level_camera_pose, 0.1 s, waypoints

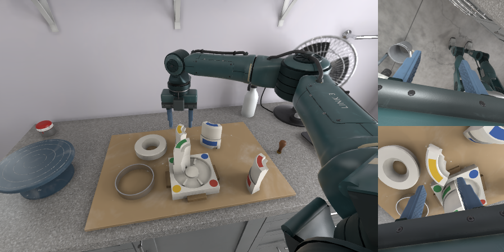R -29 354 494, 0 100 -1, 100 -1 -4, 56. L -470 237 -13, 0 100 -1, 87 0 50, 69. Base. Camera 518, 0 59 80, 100 0 0
R493589374500600499600499496056 L382559247500600499587500550069 B500500500

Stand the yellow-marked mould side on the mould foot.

R492591378501600500600499508056 L382559247500600500587500550069 B499500500
